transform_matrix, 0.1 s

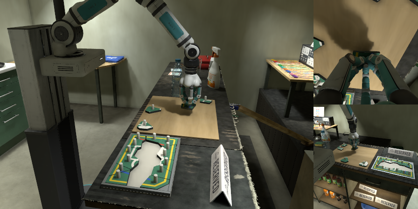R 647 9 72, 0 0 -100, 68 -73 0, 5, tips 0 -11 144, 11 -3 145, 6 9 145, -6 8 145, -10 -3 145. Base. Camera 614 -1094 505, -11 92 -38, 99 12 0
matrix: 0.735 0.678 0.003 0.647 0.678 -0.735 -0.002 0.009 0.001 0.004 -1.000 0.072; gripper: 0.005; thumb: 0.000 -0.011 0.144; index: 0.011 -0.003 0.145; middle: 0.006 0.009 0.145; ring: -0.006 0.008 0.145; little: -0.010 -0.003 0.145
base: 0.000 0.000 0.000

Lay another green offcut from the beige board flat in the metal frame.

matrix: 0.665 0.747 0.002 0.636 0.747 -0.665 -0.003 -0.024 -0.001 0.003 -1.000 0.093; gripper: 0.025; thumb: 0.000 0.013 0.126; index: -0.024 0.009 0.112; middle: -0.015 -0.019 0.114; ring: 0.015 -0.021 0.113; little: 0.025 0.008 0.113
